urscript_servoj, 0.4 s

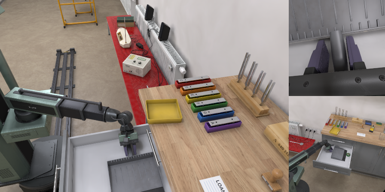R joints 27 110 94 -33 -74 -112, 589 -383 45, 1 -59 -81, -100 0 -1, 34. Torso joints 339. Base. Camera 510 -1014 963, 18 74 -65, 97 -23 0
servoj([0.4723, 0.110, 0.094, -0.5740, -1.2906, -1.9623])
rq_move(163)
set_torso([0.339])
set_base([0.000, 0.000, 0.0000])

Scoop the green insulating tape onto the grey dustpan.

servoj([0.4725, 0.110, 0.094, -0.5737, -1.2921, -1.9702])
rq_move(255)
